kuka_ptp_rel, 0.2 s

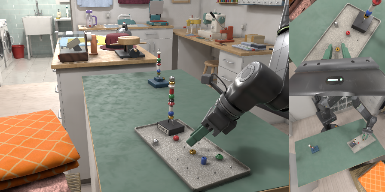R joints -33 64 63 -46 58 -68, 717 208 53, 39 -48 -79, -78 -62 0, 30. Torso joints 434. Base. Camera 1128 736 407, -42 -84 -34, -89 45 0

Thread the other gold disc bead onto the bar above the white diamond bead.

PTP_REL {A1 0.12, A2 -0.12, A3 0.30, A4 -0.11, A5 -0.19, A6 0.07}
